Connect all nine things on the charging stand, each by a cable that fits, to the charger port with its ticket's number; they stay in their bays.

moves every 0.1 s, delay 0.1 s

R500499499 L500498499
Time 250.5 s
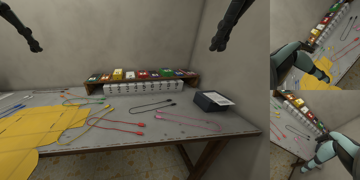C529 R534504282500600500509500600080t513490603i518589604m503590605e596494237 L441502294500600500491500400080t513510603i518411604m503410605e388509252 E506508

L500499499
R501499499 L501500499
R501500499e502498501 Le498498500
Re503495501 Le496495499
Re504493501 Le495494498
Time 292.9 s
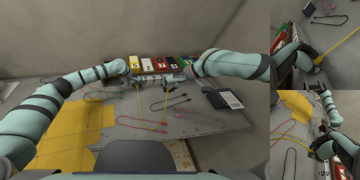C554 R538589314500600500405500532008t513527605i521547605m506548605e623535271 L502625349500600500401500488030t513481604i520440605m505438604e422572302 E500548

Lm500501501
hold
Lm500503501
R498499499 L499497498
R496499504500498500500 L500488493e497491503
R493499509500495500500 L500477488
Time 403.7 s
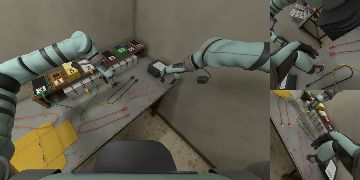C554 R538584322500600501413500550026t512519605i520559606m505559605e620530273 L468593323500600500417500555030t513482604i520439605m505439606e396555293 E500548

R499503501500505500500 L517511484500517500500
R499503500500506500500 L517514484500517500500
R498503500500506500500 L517517483500518500500
R498502500500506500500 L517522484500518499500
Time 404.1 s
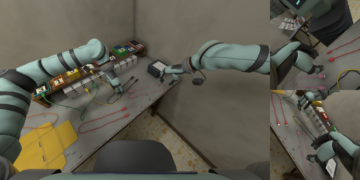C554 R538586323500600500418500558026t512519605i520559606m505559605e620530274 L476599316500600500435500576030t513482604i520439605m505439606e404559298 E500548

R499502500500505500500 L516528485500517499500
R499502501500504500500 L514529487500514500500
R499501500500504500500 L510525490500511500500
R499500499 L505514494501506500500
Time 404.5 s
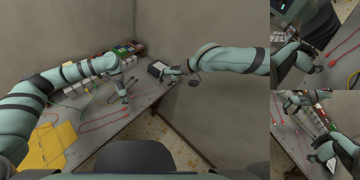C554 R537588324500600500422500563026t512519605i520559606m505559605e619530275 L482610311500600500453501588030t513482604i520439605m505439606e410566299 E500548

hold
L499499498
hold
hold
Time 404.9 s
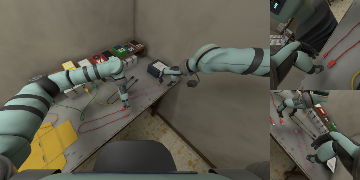C554 R537588324500600500423500564026t512519605i520559606m505559605e619530275 L484614310500600500458500591030t513482604i520439605m505439606e412569300 E500548

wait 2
L498498499
hold
L499499499
hold
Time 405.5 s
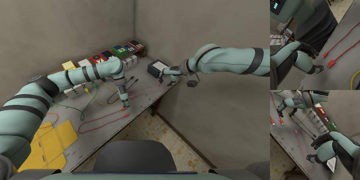C554 R537588324500600500423500564026t512519605i520559606m505559605e619530275 L484614310500600500458500591030t513482604i520439605m505439606e412569300 E500548

hold
L498506498
L496514497500499500500
L495518496
L494521495500499500500
